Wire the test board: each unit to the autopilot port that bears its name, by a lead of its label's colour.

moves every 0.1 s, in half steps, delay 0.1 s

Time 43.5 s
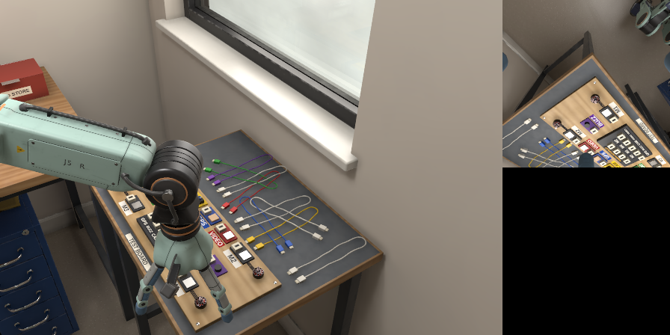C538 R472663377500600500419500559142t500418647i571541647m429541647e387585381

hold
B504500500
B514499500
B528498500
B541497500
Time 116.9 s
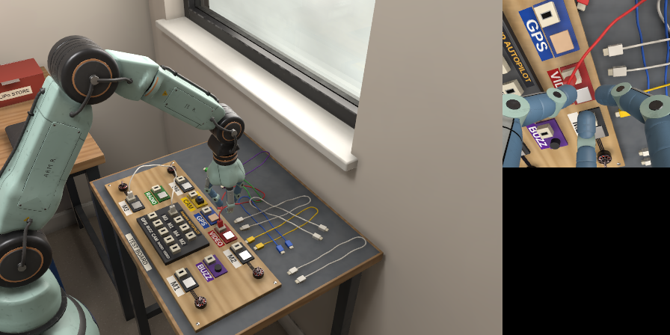C538 R483708482500600501595500469020t500482647i515509646m485509646e424594444

R520512518500558500500
R518514519500558500500
R513520518500558500500
R513524517500556500500
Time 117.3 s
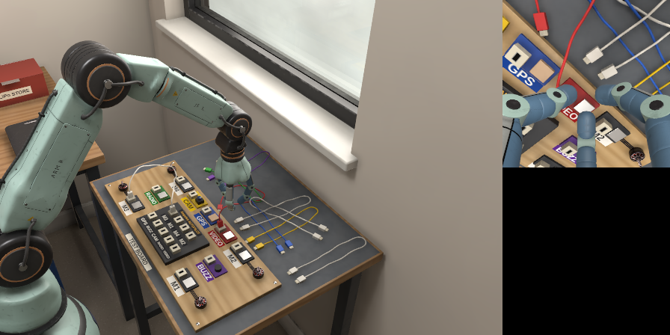C538 R488710487500600500572500431021t500482647i516509646m484509646e428598447

R511526513500556500500
R510528509498558501500
R507530506495558504500
R504530505493556505500
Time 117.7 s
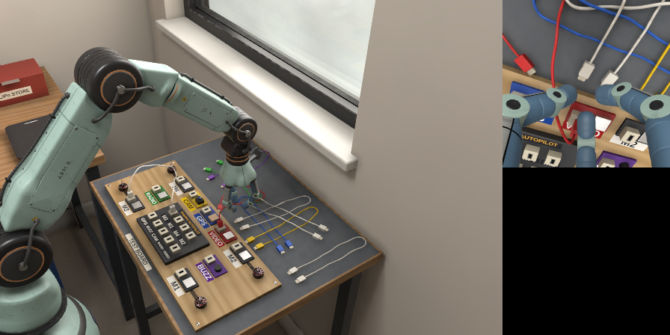C538 R490716490499600499536500407021t500482647i516509646m484509646e432602451

R504526505496550506500
R503524503498542505500
R502524499497526503500
R500522500498510501500
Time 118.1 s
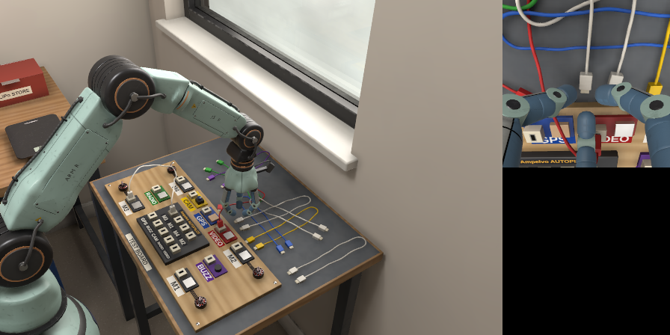C538 R491722491494600497499497400021t500482647i516509646m484509646e437608454

R498514501
R500506500
hold
hold
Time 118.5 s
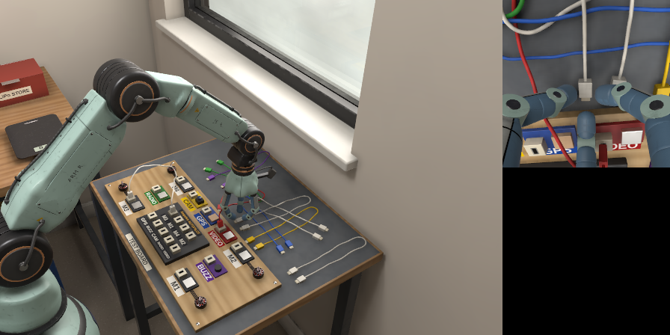C538 R491725491493600496494496400021t500482647i516509646m484509646e438609455

R504506505500498500500
R507514508500496500500
R507518506
R503516501
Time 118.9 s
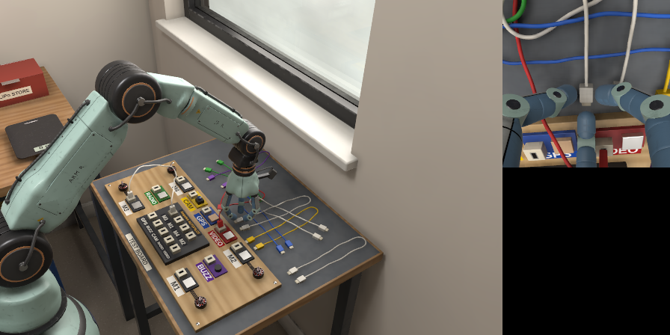C538 R492726492493600496496496400021t500482647i516509646m484509646e439611455

R497508499
R495502498
R495502498
R497504499
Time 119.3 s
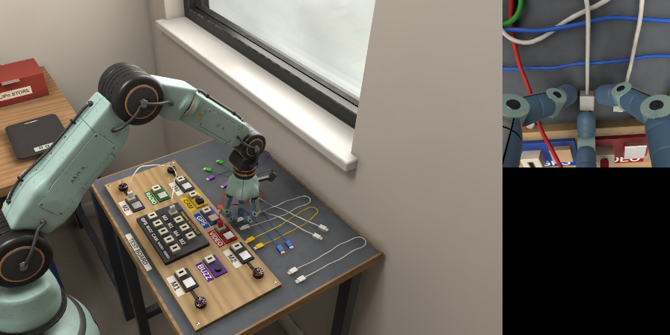C538 R491728492493600496496496400020t500482647i516509646m484509646e440612456

R500504500
R503504501
R504504500m500500501
hold
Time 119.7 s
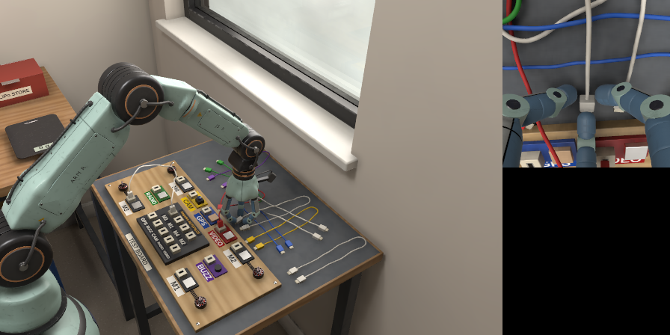C538 R491729492493600496496496400021t500482647i516509646m484509646e440612456

hold
R500502500
Rt500505500i496498500
hold
